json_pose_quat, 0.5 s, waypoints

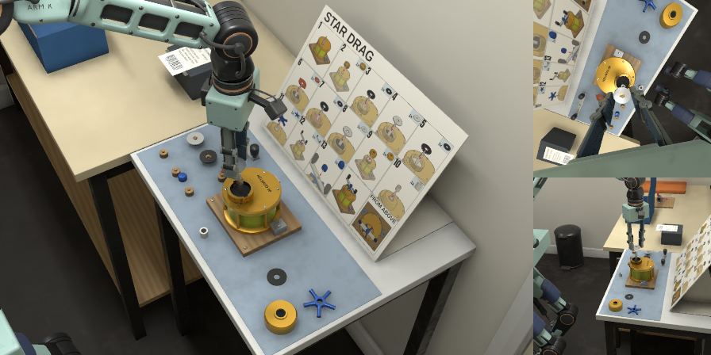R 551 7 957, 1 1 -100, -80 -60 -1, 36. Base. Camera 116 -679 1857, 38 52 -76, 81 -58 1
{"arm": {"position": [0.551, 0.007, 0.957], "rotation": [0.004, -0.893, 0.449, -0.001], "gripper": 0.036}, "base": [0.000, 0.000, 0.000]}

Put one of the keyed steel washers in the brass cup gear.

{"arm": {"position": [0.553, -0.003, 0.955], "rotation": [-0.001, -0.887, 0.461, -0.004], "gripper": 0.031}}
